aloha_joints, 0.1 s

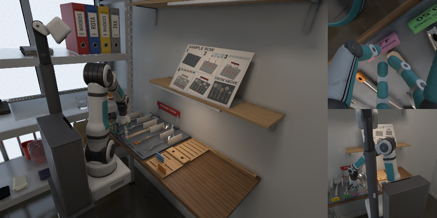R joints -44 2 130 0 46 44, 340 275 61, 3 3 -100, 100 0 3, 18, tips 0 -17 146, 113 -36 129, 10 13 146, -10 14 147, -112 -37 129. Torso joints 609. Base. Camera -200 -707 748, 62 67 -41, 75 -66 6
[-0.776, 0.036, 2.264, -0.003, 0.797, 0.777, 0.11, 0.000, -0.017, 0.146, 0.113, -0.036, 0.129, 0.010, 0.013, 0.146, -0.010, 0.014, 0.147, -0.112, -0.037, 0.129, 0.609, 0.000, 0.000, 0.000]

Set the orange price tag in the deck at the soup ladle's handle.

[-0.675, -0.036, 2.281, 0.004, 0.866, 0.672, 0.12, 0.000, -0.018, 0.147, 0.113, -0.036, 0.129, 0.010, 0.014, 0.147, -0.010, 0.014, 0.147, -0.112, -0.037, 0.129, 0.609, 0.000, 0.000, 0.000]
